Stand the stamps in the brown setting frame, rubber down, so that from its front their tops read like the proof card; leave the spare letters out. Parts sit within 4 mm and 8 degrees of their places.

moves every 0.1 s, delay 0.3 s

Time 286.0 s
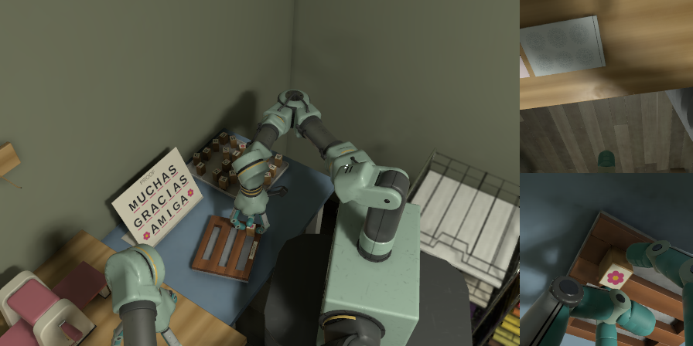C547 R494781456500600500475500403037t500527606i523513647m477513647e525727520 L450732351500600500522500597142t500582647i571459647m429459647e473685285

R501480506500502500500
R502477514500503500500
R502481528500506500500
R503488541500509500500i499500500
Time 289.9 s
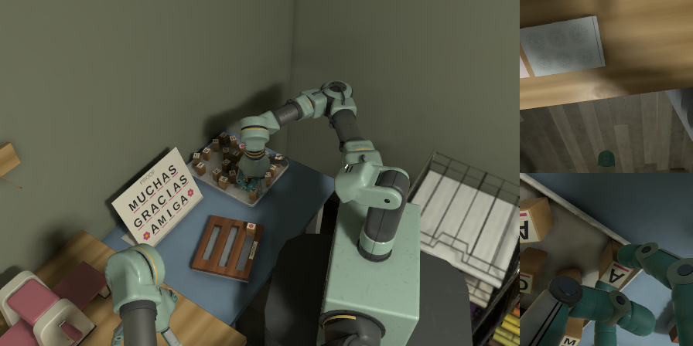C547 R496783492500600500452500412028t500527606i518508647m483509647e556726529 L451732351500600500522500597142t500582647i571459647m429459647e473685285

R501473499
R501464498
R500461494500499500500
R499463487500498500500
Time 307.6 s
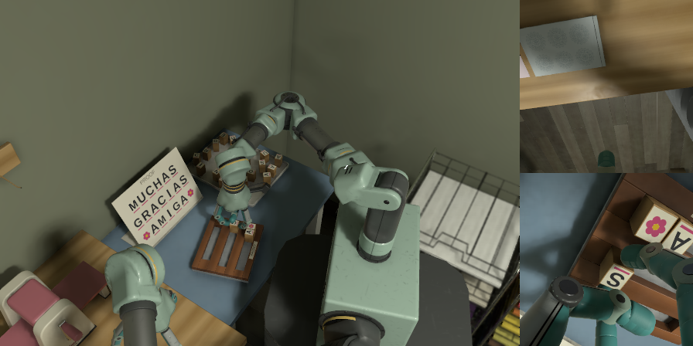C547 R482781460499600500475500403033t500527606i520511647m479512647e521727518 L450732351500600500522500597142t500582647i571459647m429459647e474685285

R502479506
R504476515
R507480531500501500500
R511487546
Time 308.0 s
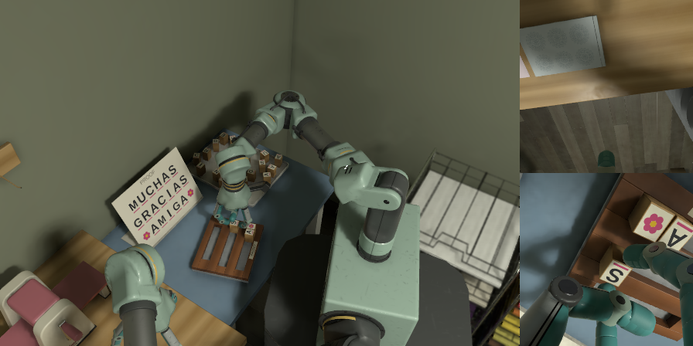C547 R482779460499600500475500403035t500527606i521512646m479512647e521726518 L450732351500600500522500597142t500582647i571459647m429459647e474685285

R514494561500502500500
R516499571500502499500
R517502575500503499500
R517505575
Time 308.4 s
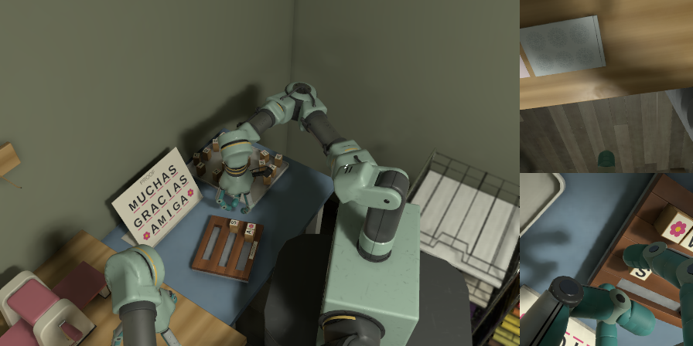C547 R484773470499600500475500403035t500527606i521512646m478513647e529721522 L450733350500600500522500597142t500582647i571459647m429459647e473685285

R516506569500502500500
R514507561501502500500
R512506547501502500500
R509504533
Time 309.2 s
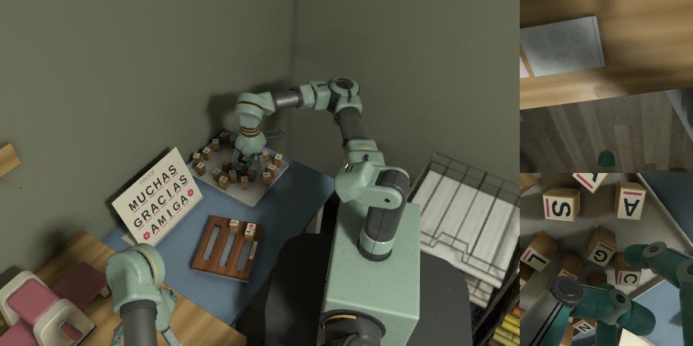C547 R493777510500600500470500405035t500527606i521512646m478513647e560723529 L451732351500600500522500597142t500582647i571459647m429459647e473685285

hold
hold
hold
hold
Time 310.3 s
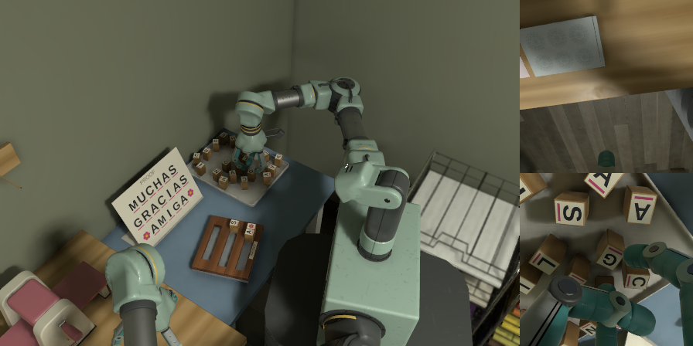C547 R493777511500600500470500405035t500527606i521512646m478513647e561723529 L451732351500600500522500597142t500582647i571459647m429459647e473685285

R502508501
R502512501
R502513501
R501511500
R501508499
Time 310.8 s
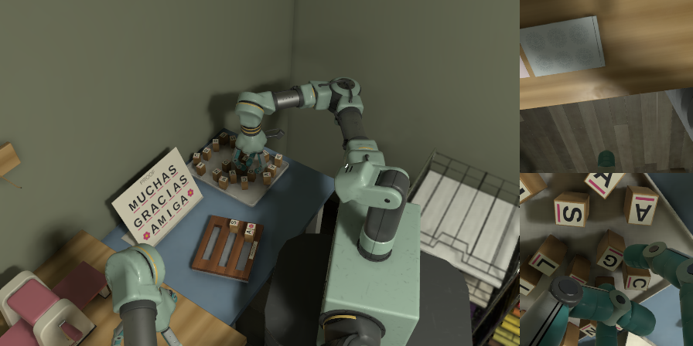C547 R493778511500600500470500405035t500527606i521512646m478513647e561723529 L451732351500600500522500597142t500582647i571459647m429459647e473685285

R501504499
R501501499
hold
hold
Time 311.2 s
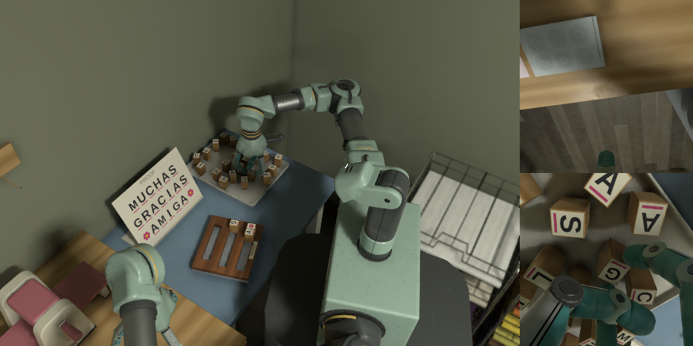C547 R494782512500600500470500405035t500527606i521512646m478513647e562724529 L451732351500600500522500597142t500582647i571459647m429459647e473685285

hold
hold
Ri496498500m505497500
hold
Ri496498500
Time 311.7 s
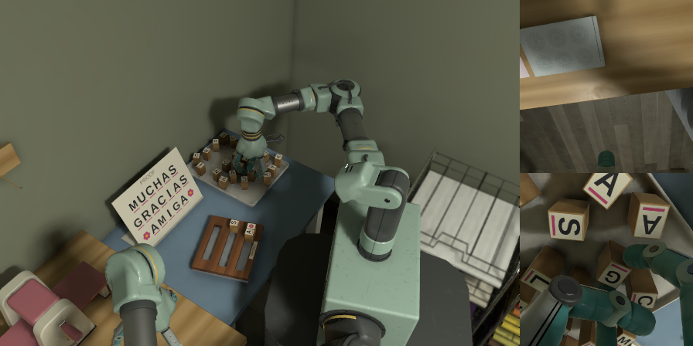C547 R494783512500600500470500405035t500527606i521512646m478513647e562724529 L451732351500600500522500597142t500582647i571459647m429459647e473685285

Ri496498500m504498499
Ri494497500m505498499
Ri493497499m507498498
Ri491497498m509498497
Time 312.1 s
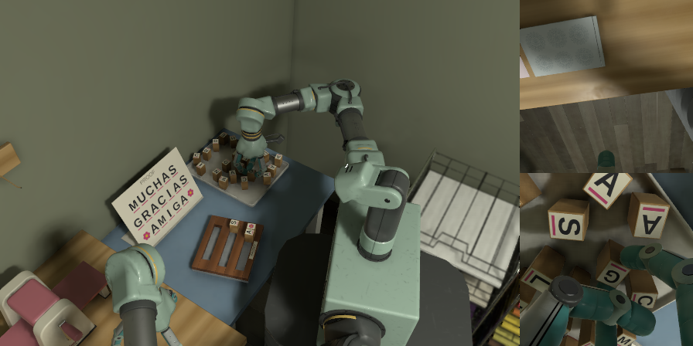C547 R494783512500600500470500405031t500527606i519510647m481510647e562724529 L451732351500600500522500597142t500582647i571459647m429459647e473685285

Ri490498497m510498497
Ri490499496m511498496
hold
hold
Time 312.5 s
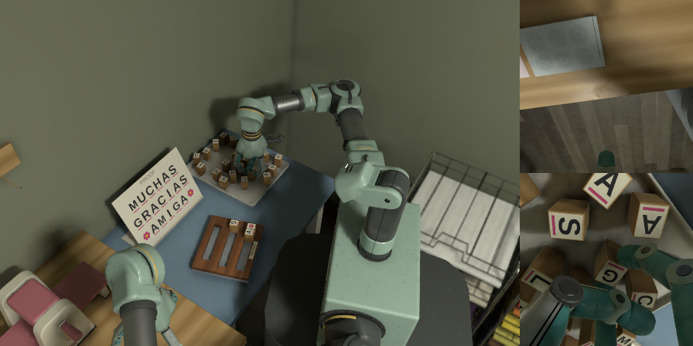C547 R494783512500600500470500405029t500527606i518508648m482509647e562724529 L451732351500600500522500597142t500582647i571459647m429459647e473685285

R501492499
R501484499
R501472499
R501465498
R500462492
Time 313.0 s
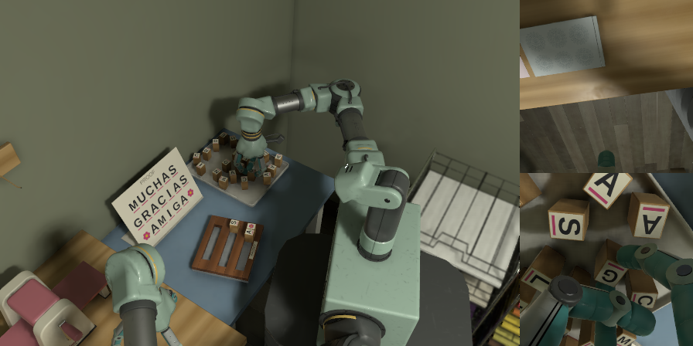C547 R494783512500600500470500405029t500527606i517508647m482509647e562724529 L451732351500600500522500597142t500582647i571459647m429459647e473685285

R500464483
R499473466500499500500e483488498
R499483451500498500500
R499492435
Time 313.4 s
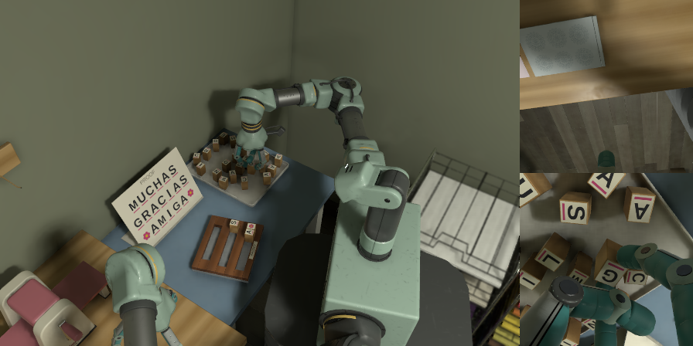C547 R494773511500600500470500405028t500527606i517508647m482509647e561722529 L451732351500600500522500597142t500582647i571459647m429459647e473685285

R499496425500498499500
R499499418500498499500
R499501416500497500500
R500503417499497500500
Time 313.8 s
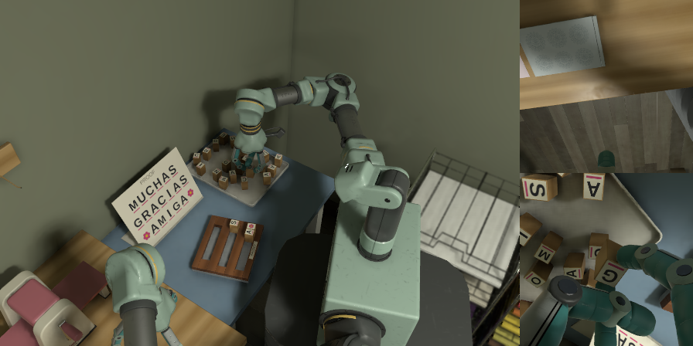C547 R493766498500600500471500404028t500527606i517508647m482509647e555719529 L451732351500600500522500597142t500582647i571459647m429459647e473685285

R500504420499497500500
R500505428
R500505437499498500500
R500504451
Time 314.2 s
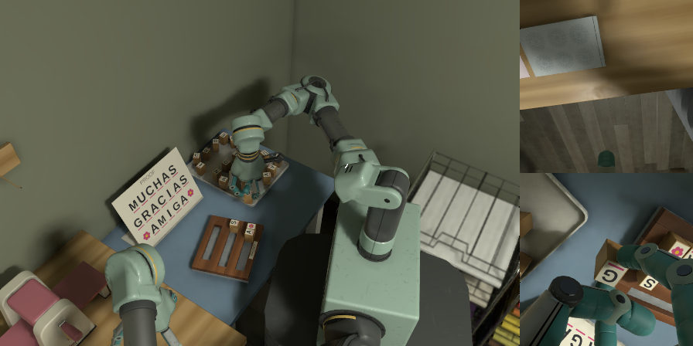C547 R492767471500600501474501403028t500527606i517508647m482509647e536719524 L450732351500600500522500597142t500582647i571459647m429459647e473685285

R501503465
R501501480
hold
hold
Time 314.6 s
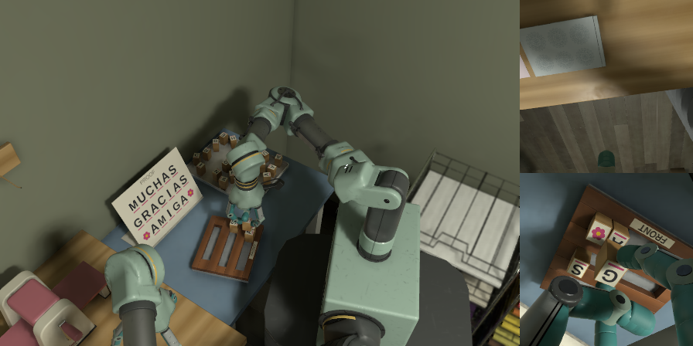C547 R492769450500600501476501403028t500527606i517508647m482509647e515721514 L450732351500600500522500597142t500582647i571459647m429459647e473685285

hold
hold
hold
hold
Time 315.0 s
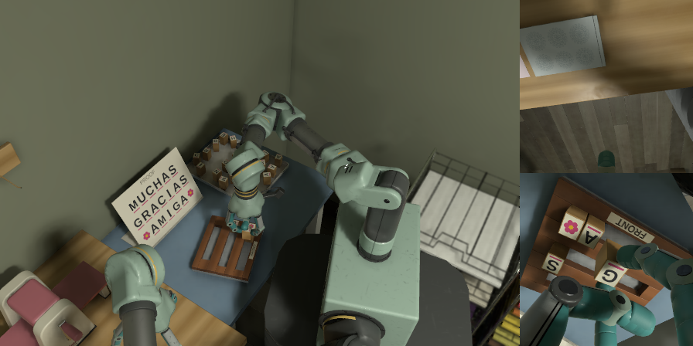C547 R492769445500600500477500403028t500527606i517508647m482509647e510722511 L451732351500600500522500597142t500582647i571459647m429459647e473685285

hold
R501500501
hold
hold
hold
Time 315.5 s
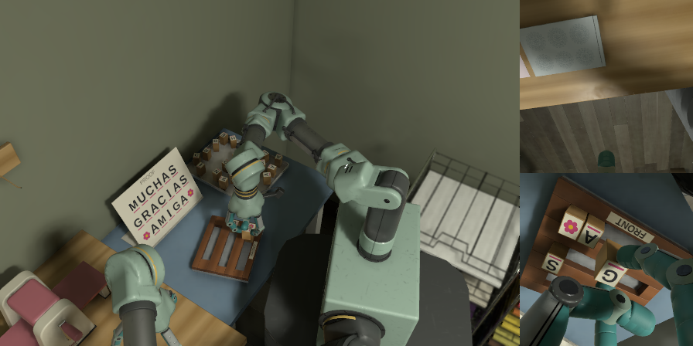C547 R492769445500600500477500403028t500527606i517508647m482509647e511722511 L450732351500600500522500597142t500582647i571459647m429459647e473685285

hold
R502500500500501500500
R502503500500503501500
R502508500
R502514500
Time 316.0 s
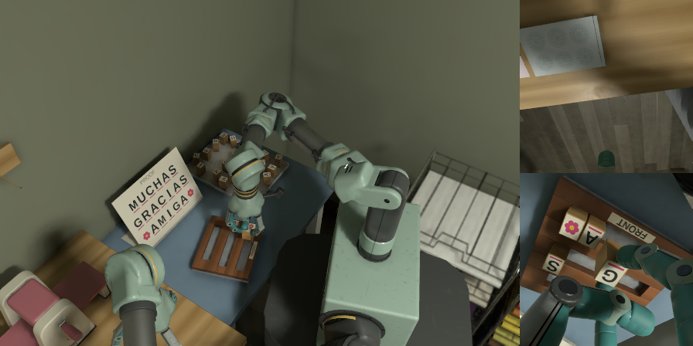C547 R492770445500600500477500403028t500527606i517508647m482509647e511722511 L450732351500600500522500597142t500582647i571459647m429459647e473685285

R501518500
R501521500e502511502
R501519501
R502516502
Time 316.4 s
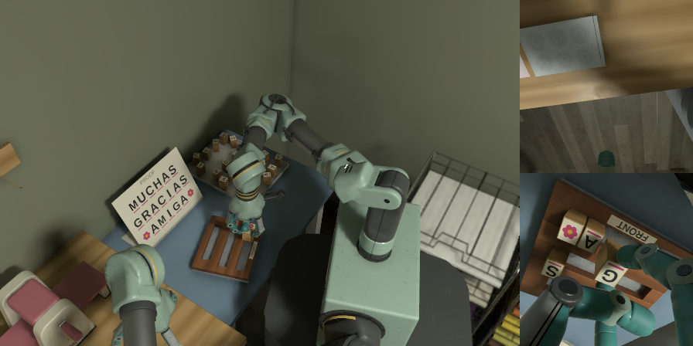C547 R492772445499600500474500403028t500527606i517508647m482509647e511724511 L450732351500600500522500597142t500582647i571459647m429459647e473685285

R502511503
R502508502
hold
hold
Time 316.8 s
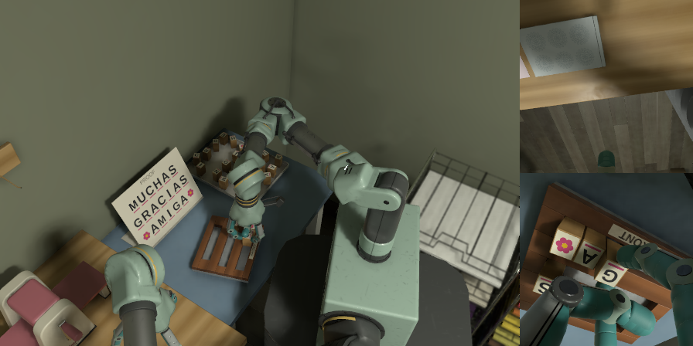C547 R492779445499600500474500403028t500527606i517508647m482509647e512727512 L450732351500600500522500597142t500582647i571459647m429459647e474685285

hold
hold
Ri504502500m496503500
Ri507504500m493504500
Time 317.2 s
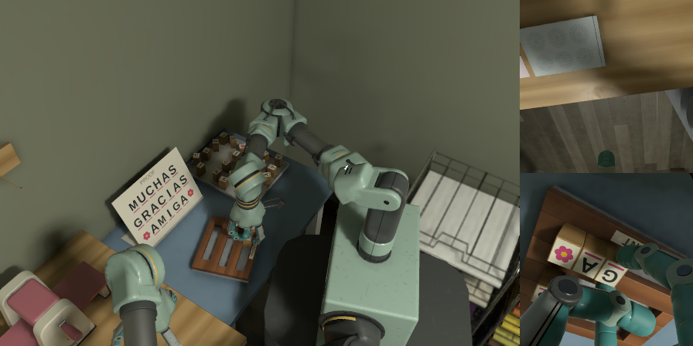C547 R492781446499600500474500403028t500527606i517508647m482509647e513729512 L450732351500600500522500597142t500582647i571459647m429459647e474685285

Ri509505500m490506500
Ri506504500m494503500
R501499500i500501500m501500500
Ri497500499
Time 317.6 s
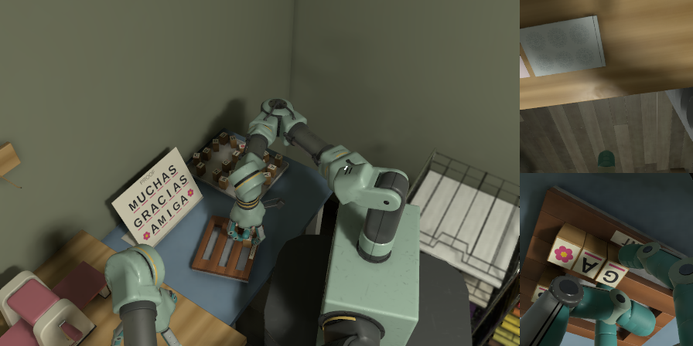C547 R492781446499600500474500403032t500527606i520510647m480511647e513729512 L450732351500600500522500597142t500582647i571459647m429459647e474685285

Rm504498499
hold
Ri499500500
Rm501500500
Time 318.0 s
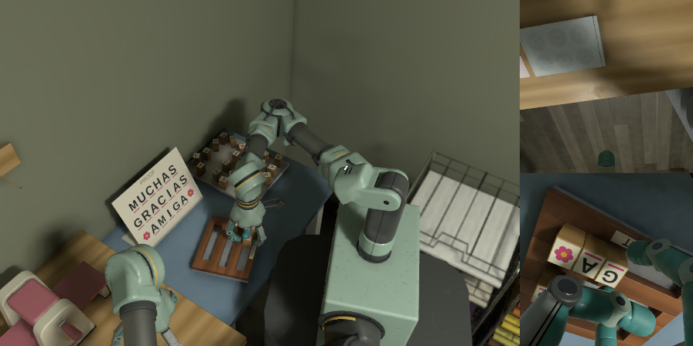C547 R492781446499600500474500403039t500527606i524513647m476513647e513729512 L450732351500600500522500597142t500582647i571459647m429459647e474685285

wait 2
R501493500
R501487501
R502480505500497500500
R504477513500494500500
R508480527500486500500
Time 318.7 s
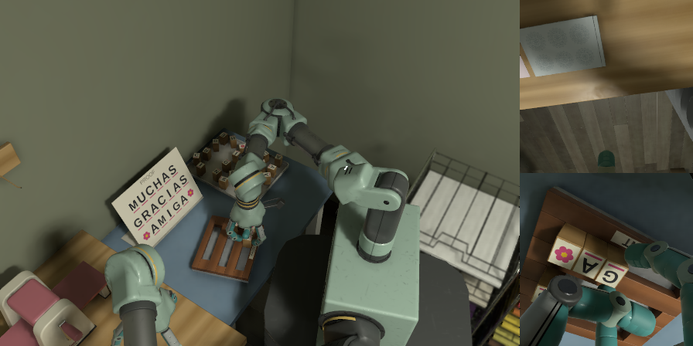C547 R492781446499600500474500403036t500527606i522513647m479512646e513728512 L450732351500600500522500597142t500582647i571459647m429459647e474685285

R511487541500479500500
R514493556500472500500
R517497565500467500500
R518498571500464500500
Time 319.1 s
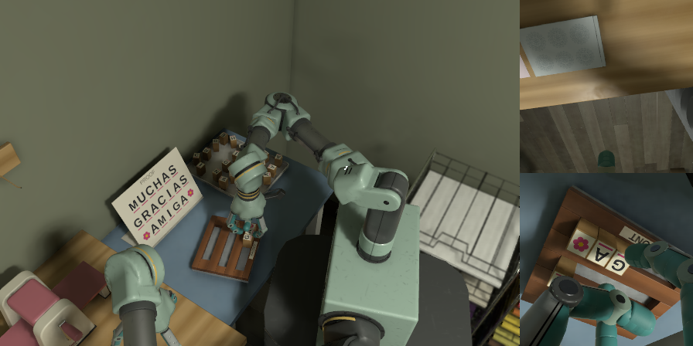C547 R493774449499600500480500402036t500527606i522513647m479512646e517724515 L450732350500600500522500597142t500582647i571459647m429459647e474685285

R519499573501462500500
R519499574501461500500
R520499574501460500500
R520500573501460500500
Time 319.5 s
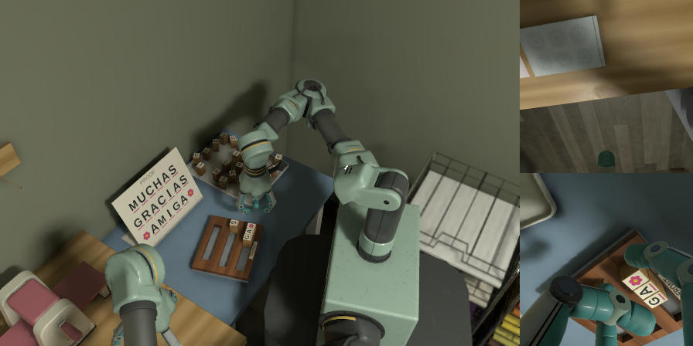C547 R497773469499600499514499401036t500527606i522513647m479512646e539721525 L451732351500600500522500597142t500582647i571459647m429459647e474685285

R520501572501460500500
R520503570501462500500
R519505567501463500500
R518506560501467500500
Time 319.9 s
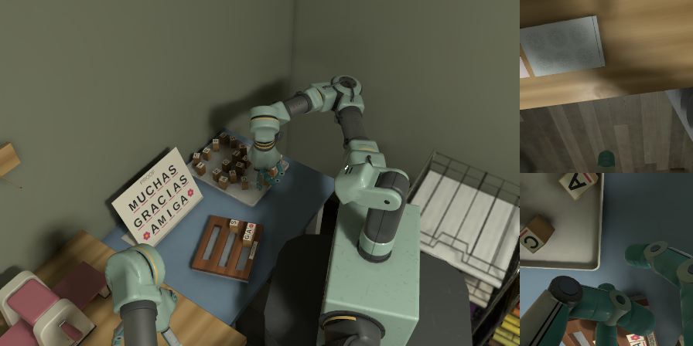C547 R504773493500600499555500416036t500527606i522513647m479512646e564722529 L451732351500600500522500597142t500582647i571459647m429459647e474685285

R516507552501471500500
R512505539501477500500
R509504528501484500500
R505501515501490500500
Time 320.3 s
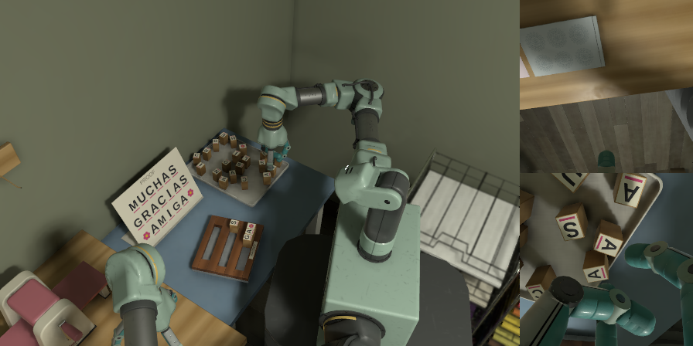C547 R510775516500600499584500445035t500527606i522513647m479512646e579724528 L451732351500600500522500597142t500582647i571459647m429459647e474685285

hold
hold
hold
hold
